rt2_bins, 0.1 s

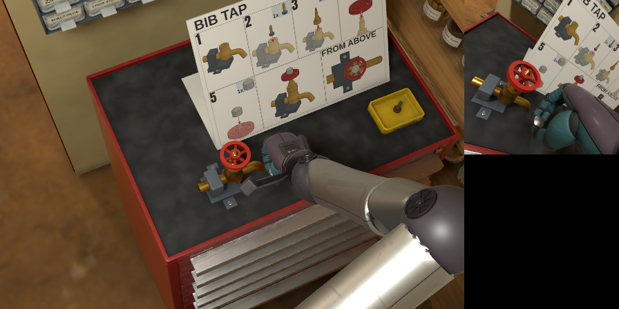R 509 -197 93, 0 0 -100, 100 7 0, 14, tips 16 32 124, 23 61 125, 6 60 125, -9 40 58, -21 39 53. Base. Camera 1 29 1300, 42 -11 -90, -19 -98 4

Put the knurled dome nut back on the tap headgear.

0 129 131 137 128 128 165 255 128 128 128 128 128 128 128 128 128 128 128 128 128 128 128 128 128 128
